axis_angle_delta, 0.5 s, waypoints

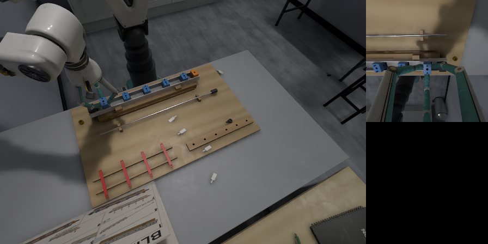R 372 -224 87, -16 1 -99, -50 -86 7, 21, tips 0 -16 199, 16 9 199, -14 9 199. Base. Camera 819 -148 607, -43 23 -87, 43 90 3

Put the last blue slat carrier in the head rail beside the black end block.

position: -0.5 -0.4 -0.8; rotation: 0.66 -0.75 -0.04 11.1; gripper: 0.7; thumb: 0.0 1.1 -0.3; index: -1.3 -1.0 -0.5; middle: 1.1 -0.7 -0.4
base: 0.0 0.0 0.0
